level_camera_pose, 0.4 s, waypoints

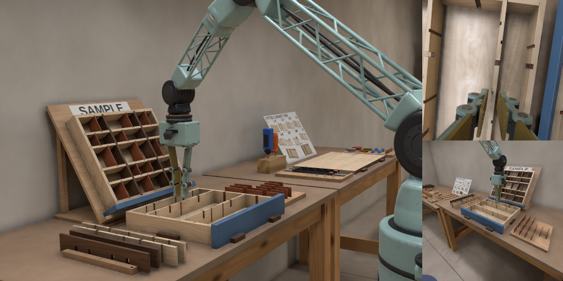R -113 377 1693, -1 100 1, -82 -1 57, 18. Camera 477, 0 12 99, 100 2 0
R472594673499600501418499557018

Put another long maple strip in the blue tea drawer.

R463594651500600500449500586018
